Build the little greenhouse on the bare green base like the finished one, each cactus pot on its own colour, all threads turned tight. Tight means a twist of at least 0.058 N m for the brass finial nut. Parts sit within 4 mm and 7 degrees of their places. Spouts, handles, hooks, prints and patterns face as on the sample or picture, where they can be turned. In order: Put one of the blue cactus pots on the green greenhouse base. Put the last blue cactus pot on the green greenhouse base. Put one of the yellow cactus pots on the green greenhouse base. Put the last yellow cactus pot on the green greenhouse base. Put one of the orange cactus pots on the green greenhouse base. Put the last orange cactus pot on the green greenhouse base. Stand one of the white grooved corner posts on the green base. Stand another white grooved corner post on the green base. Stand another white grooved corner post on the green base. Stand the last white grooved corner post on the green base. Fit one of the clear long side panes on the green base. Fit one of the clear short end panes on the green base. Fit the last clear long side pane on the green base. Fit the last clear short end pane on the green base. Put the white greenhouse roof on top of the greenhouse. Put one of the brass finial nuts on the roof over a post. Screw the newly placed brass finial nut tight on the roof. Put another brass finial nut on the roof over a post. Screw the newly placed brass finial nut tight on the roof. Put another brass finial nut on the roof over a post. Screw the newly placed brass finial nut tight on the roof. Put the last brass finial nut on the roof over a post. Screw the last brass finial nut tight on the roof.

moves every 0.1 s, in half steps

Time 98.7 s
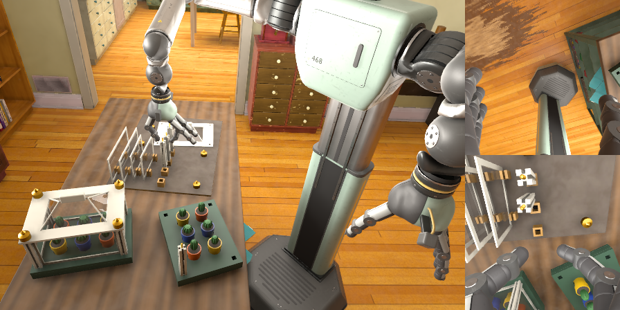C537 R456662480500600499600500491032t500475645i523601630m500524647r477603629e468558544 L584617342501600501409501541126t500576645i523426647m500426647r477426647e655531356

R483502572500510500500
R487506558501508502500
R490508546501506502500
R495510527
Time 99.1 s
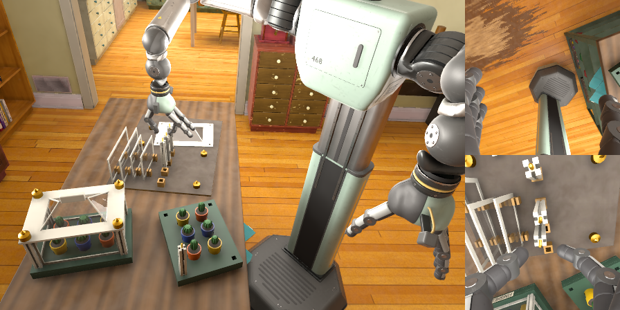C537 R453664492499600499599500486032t500475645i523601630m500524647r477603629e472561556 L584617342501600501409501541126t500576645i523426647m500426647r477426647e655531356

R499512511500502500500
hold
hold
hold
hold
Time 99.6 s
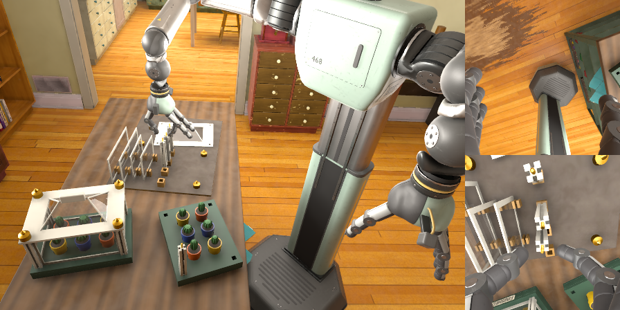C537 R452665492500600499599500485032t500475645i523601630m500524647r477603629e472562556 L584617341501600501409501541126t500576645i523426647m500426647r477426647e655531356

hold
R501500502
R500504497
R501514494
R501524492498498501500
